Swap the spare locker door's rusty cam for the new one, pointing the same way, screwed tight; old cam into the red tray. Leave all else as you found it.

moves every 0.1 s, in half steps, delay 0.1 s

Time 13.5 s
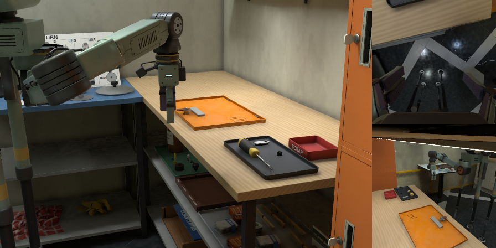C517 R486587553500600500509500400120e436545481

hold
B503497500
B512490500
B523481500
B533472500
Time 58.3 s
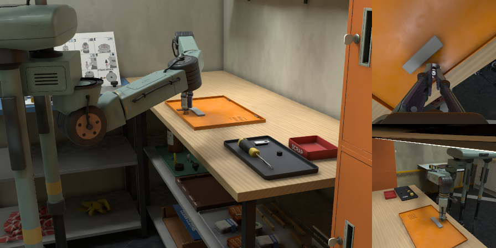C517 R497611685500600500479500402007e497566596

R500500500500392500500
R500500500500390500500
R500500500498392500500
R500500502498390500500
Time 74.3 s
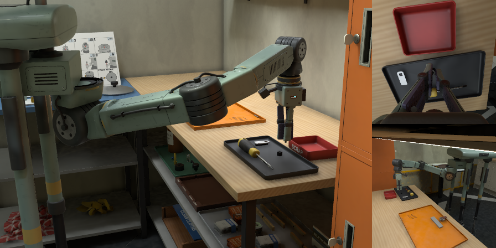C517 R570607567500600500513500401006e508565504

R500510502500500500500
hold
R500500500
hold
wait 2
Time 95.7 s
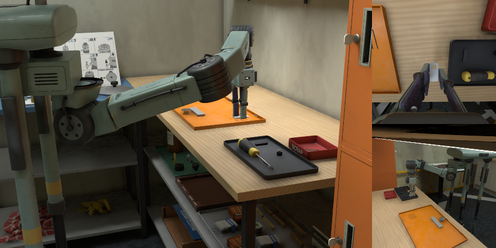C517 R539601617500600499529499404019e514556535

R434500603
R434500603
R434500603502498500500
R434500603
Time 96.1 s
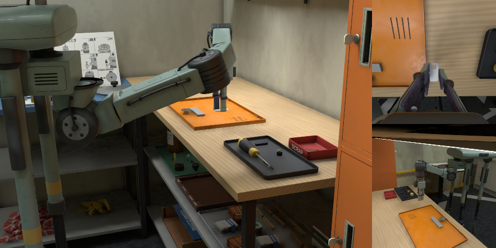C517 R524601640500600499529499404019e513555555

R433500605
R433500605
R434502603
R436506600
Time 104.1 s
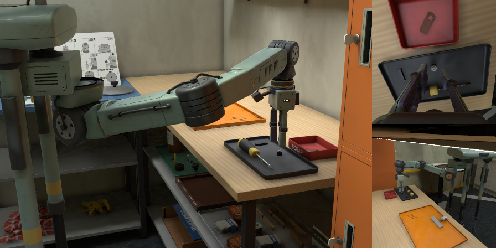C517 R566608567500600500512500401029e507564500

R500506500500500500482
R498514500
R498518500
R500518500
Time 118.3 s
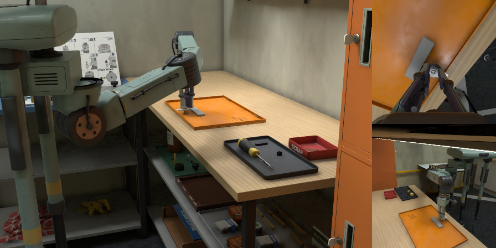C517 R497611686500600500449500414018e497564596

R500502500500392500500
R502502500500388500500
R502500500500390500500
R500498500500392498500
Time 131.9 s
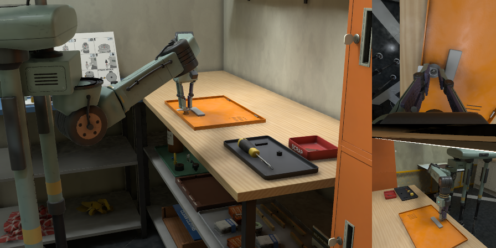C517 R497612686500600500579500561019e494554596

R500502502500392500500
R498500502500390500500
R498500500500390500500
R498500500498390500500
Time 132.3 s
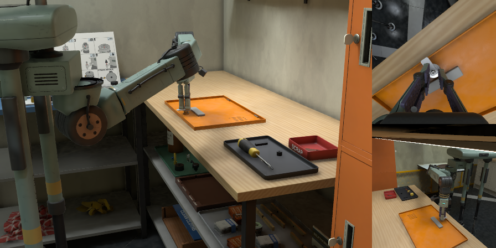C517 R497612686500600500508500600019e495557596

R498500500500392500500
R498500500500390500500
R500500500500390500500
R498502500500390500500
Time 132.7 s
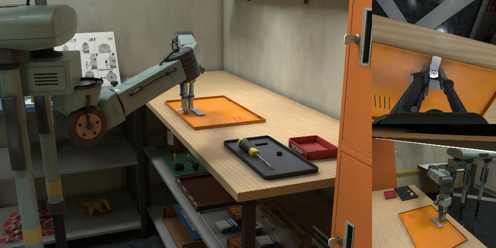C517 R497612686500600500433500574019e496560596

R500500500500392500500
R500500498500390500500
R498500500500388500500
R500500498500392500500
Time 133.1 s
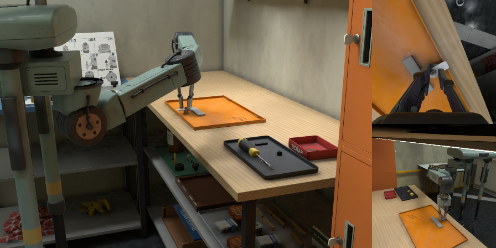C517 R496612686500600500400500500019e496562596

R500500498500390500500
R502500500500392498500
R502500500500390498500
R500500498498392500500
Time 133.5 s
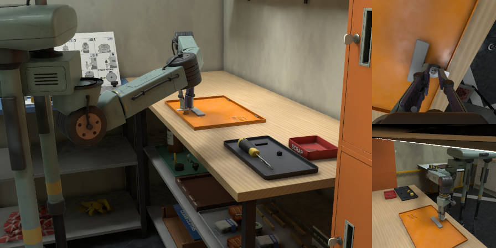C517 R497612686500600501432501426019e497564596

R500500498498390500500
R500502500500392500500
R502500500500392500500
R502500500500390500500
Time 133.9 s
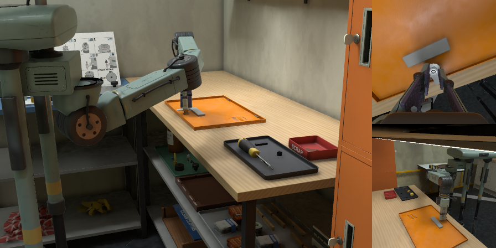C517 R497612685500600500509500400019e497565596

R500500500500392500500
R500500500498392500500
R502500500498392500500
R500500502500392500500
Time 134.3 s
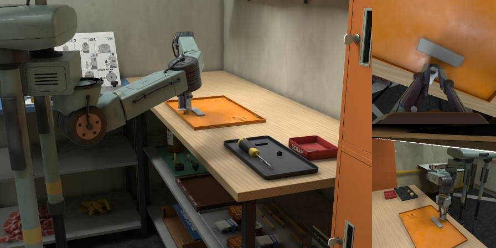C517 R497612686500600500580500439019e497566597

R500500502500398500500
R500500502500438500500
R500500500500480500500
R500500500500496500500
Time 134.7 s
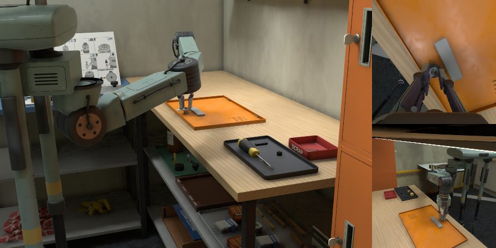C517 R497612686500600500599500484019e497567597

hold
hold
R500500500500500500488
hold
hold
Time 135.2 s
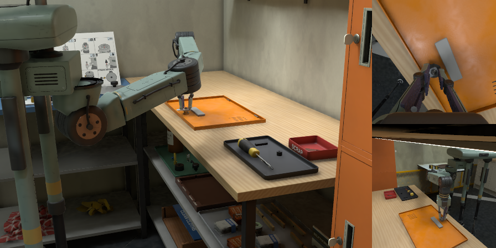C517 R497612686500600500599500484016e497567597

hold
hold
R500500500
R500500500500508500497
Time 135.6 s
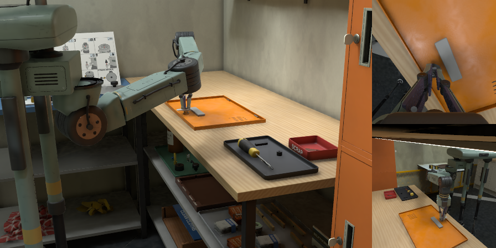C517 R497612686500600500599500484008e497567597

R500500500500546500500
R500500500500588500500
R500500500500606500500
R500500500500608500500
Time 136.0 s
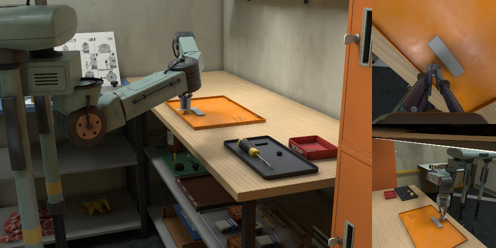C517 R497612686500600500582500443006e497566597

R500500500500608500500
R498500500500610498500
R500500500500610498500
R500500500502610500500
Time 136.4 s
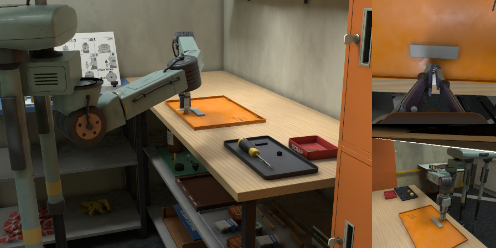C517 R497612685500600500514500401006e497565596

R500500500502610500500
R500500502500612500500
R500500502500610500500
R500500502500608500500
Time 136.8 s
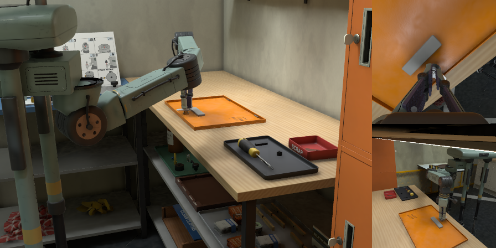C517 R496612686500600500436500423006e497563596

R500500500500610500500
R500500500500610500500
R500500500500608500500
R500500500500608500500
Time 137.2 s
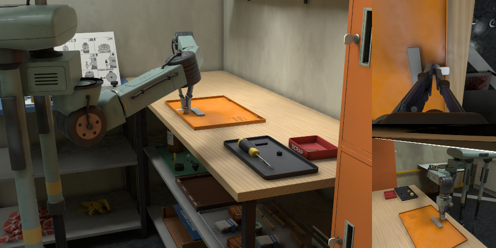C517 R496612686500600500400500496006e496562596

R500500500500610500500
R500500500500610500500
R500500500500610500500
R500500500500610500500
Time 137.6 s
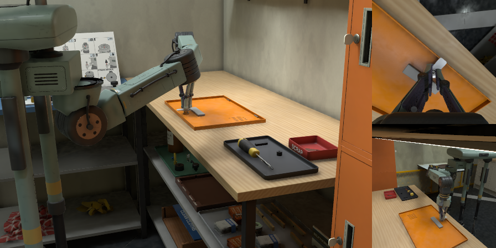C517 R497612686500600500429500570006e495560596

R500500500500610500500
R500500500500610500500
R500500500500610500500
R500500498500608500500
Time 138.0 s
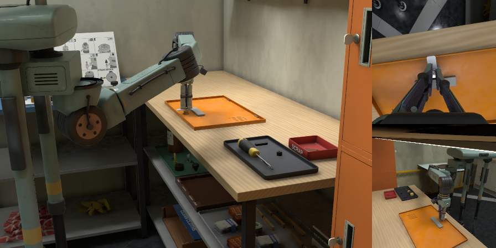C517 R497612686500600500505500600006e495557596

R500500498500608500500
R500500500500608500500
R500500500500610500500
R500500500500602500500
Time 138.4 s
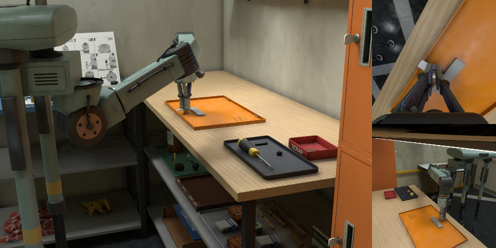C517 R497612686500600500576500565006e494555596

R500500500500566500500
hold
hold
hold
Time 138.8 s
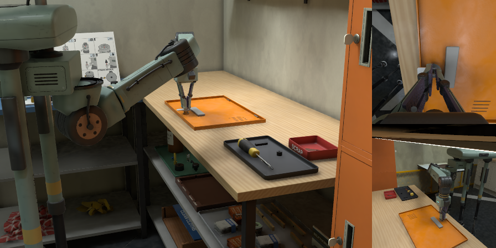C517 R497612686500600500595500530006e493554596

R500500500500500500512
hold
hold
hold
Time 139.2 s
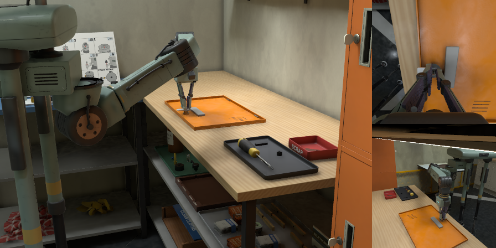C517 R497612686500600500595500530017e493554596

R500500500
hold
R500500500500476500500
R500500500500434500500
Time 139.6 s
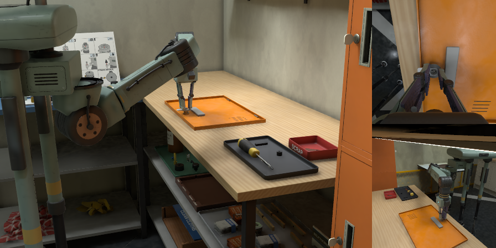C517 R497612686500600500593500537018e493554596

R500500500500406500500
R500502500500394500500
R500502502500396500500
R498500502500394500500
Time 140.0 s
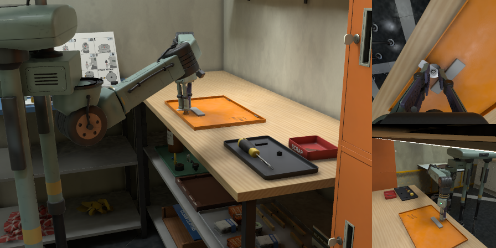C517 R497612686500600500542500591018e494557596

R498500500500394500500
R498500500500396498500
R498500500500396498500
R498500500500396500500
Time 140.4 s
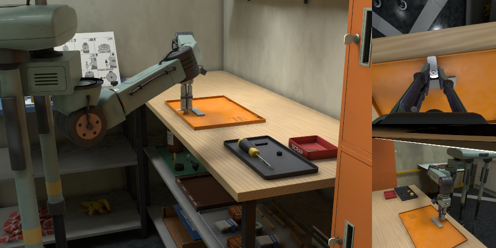C517 R497612686501600500465500593018e495559596

R500500500500394500500
R500500500500394500500
R498500500498396500500
R500500498498394500500
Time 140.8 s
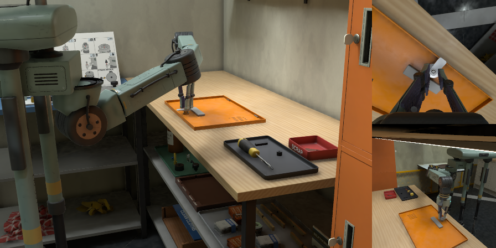C517 R496612686500600500408500540018e496561596

R500500498500394500500
R500502498500396500500
R500502500500418500500
R500500500500462500500
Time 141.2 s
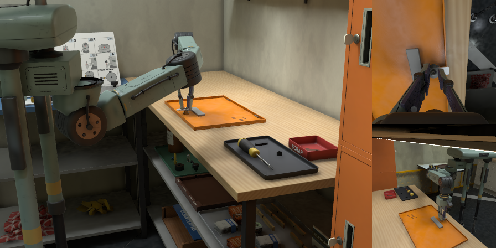C517 R496612686500600500405500469018e497563596

hold
R500500500
hold
R500500500500500500488
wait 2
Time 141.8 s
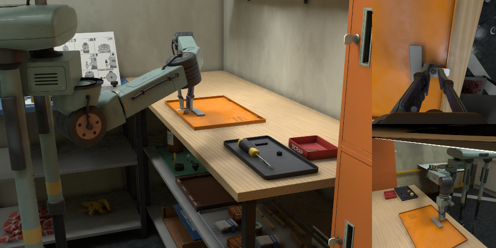C517 R496612686500600500407500464016e497563596

hold
hold
hold
R500500500500524500500
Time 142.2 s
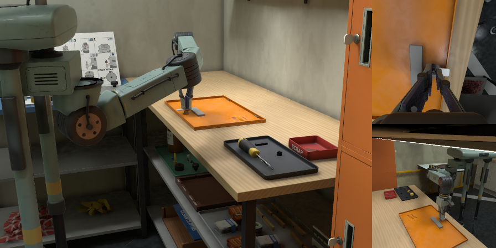C517 R496612686500600500407500464007e497563596

R500500500500566500500
R500500500500594500500
R500500500500604500500
R500500500500604500500
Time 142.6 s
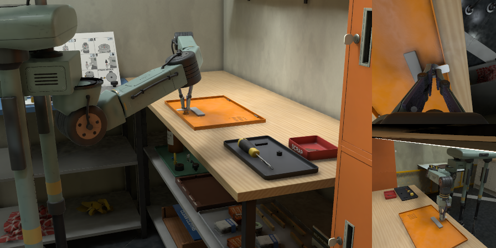C517 R496612686500600500401500516007e496561596

R500500500500604500500
R500500500500606500500
R500500500500604500500
R500500500500604500500
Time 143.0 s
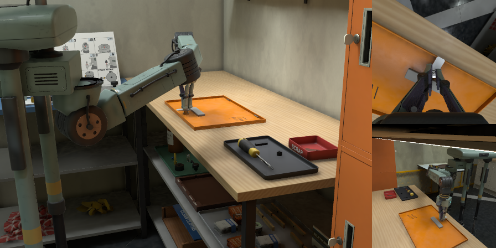C517 R497612686500600500442500582007e495559596

R500500500500606500500
R500500500500604500500
R500500500500606500500
R500500498502604500500
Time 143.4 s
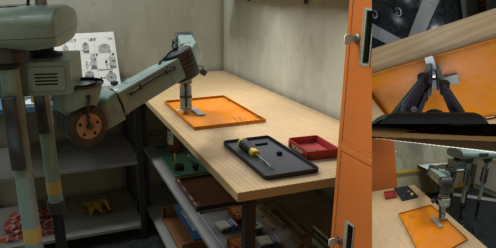C517 R497612686500600500519500598007e494557596

R500500500502604500500
R500500500500592500500
R500500500498562500500
R500500500500544500500
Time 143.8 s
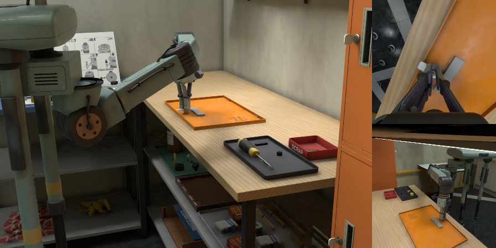C517 R497612686500600500578500563007e494555596

R500500500500536500500
R500500500500484500497
R500500502500470500504
hold
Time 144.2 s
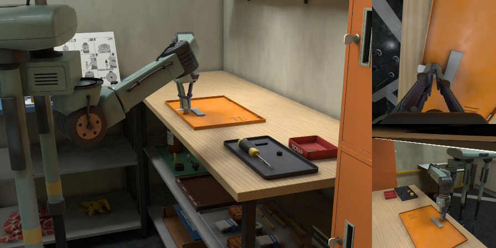C517 R497612686500600500581500559007e494555596

R500500500
hold
R500500500500500500538
hold
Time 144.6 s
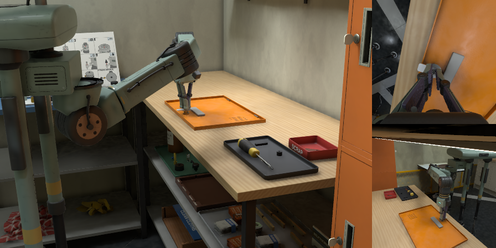C517 R497612686500600500581500559010e494555596

hold
hold
hold
hold
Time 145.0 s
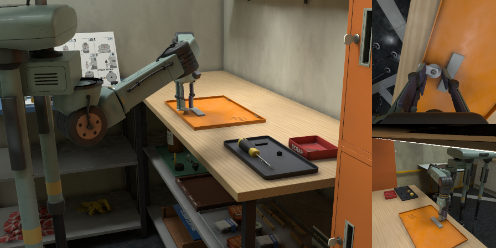C517 R497612686500600500581500559044e494555596

hold
hold
R500498500
R500492500
R500484500
